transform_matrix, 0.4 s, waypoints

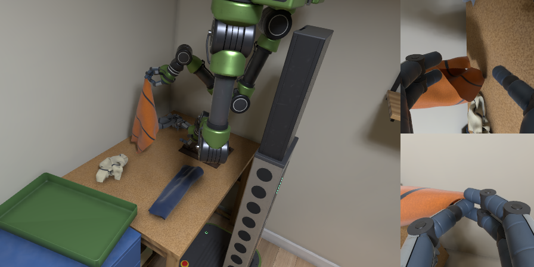R 559 -2 452, 91 0 -41, 40 -26 88, 0, tips 0 -1 144, 12 5 146, -12 1 146. L 393 -72 171, 87 -22 -44, -42 11 -90, 60, tips 0 39 146, 12 -37 146, -12 -38 146. Base. Camera -227 986 939, 36 -77 -52, -86 -49 13
right matrix: 0.108 0.398 0.911 0.559 0.966 -0.259 -0.001 -0.002 0.236 0.880 -0.412 0.452; gripper: 0.000; thumb: 0.000 -0.001 0.144; index: 0.012 0.005 0.146; middle: -0.012 0.001 0.146
left matrix: -0.245 -0.423 0.873 0.393 -0.970 0.106 -0.221 -0.072 0.001 -0.900 -0.436 0.171; gripper: 0.060; thumb: 0.000 0.039 0.146; index: 0.012 -0.037 0.146; middle: -0.012 -0.038 0.146
base: 0.000 0.000 0.000

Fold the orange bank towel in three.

right matrix: 0.113 0.394 0.912 0.559 0.965 -0.261 -0.007 -0.002 0.236 0.881 -0.410 0.452; thumb: 0.000 0.019 0.131; index: 0.012 -0.011 0.138; middle: -0.012 -0.016 0.136
base: 0.001 0.000 0.000
